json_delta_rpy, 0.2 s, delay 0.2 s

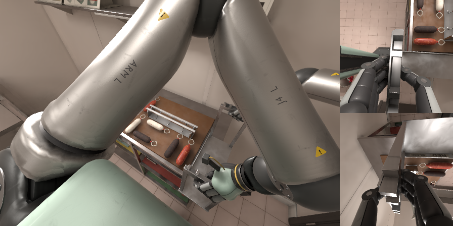R 678 6 1116, 17 41 -90, -98 2 -18, 0, tips 0 -10 146, 23 4 147, 0 6 148, -23 8 147. L 294 15 1118, -7 42 -90, 100 -2 -9, 0, tips 0 8 144, 23 -12 148, 0 -7 146, -23 -4 145. Base. Camera 125 42 1589, 58 38 -72, 54 -84 0

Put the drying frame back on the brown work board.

{"right": {"position": {"x": -0.3, "y": 0.3, "z": 29.2}, "thumb": {"thumb_x": 0.0, "thumb_y": 14.8, "thumb_z": -8.9}, "index": {"index_x": 0.0, "index_y": -7.6, "index_z": -3.3}, "middle": {"middle_x": 0.0, "middle_y": -7.9, "middle_z": -3.3}, "ring": {"ring_x": 0.0, "ring_y": -8.0, "ring_z": -3.6}}, "left": {"position": {"x": 0.6, "y": -0.7, "z": 33.9}, "rotation": {"roll": 0.0, "pitch": 0.0, "yaw": -0.2}, "thumb": {"thumb_x": 0.0, "thumb_y": -8.1, "thumb_z": -5.1}, "index": {"index_x": 0.0, "index_y": 4.6, "index_z": -2.0}, "middle": {"middle_x": 0.0, "middle_y": 4.6, "middle_z": -2.7}, "ring": {"ring_x": 0.0, "ring_y": 4.5, "ring_z": -1.8}}}
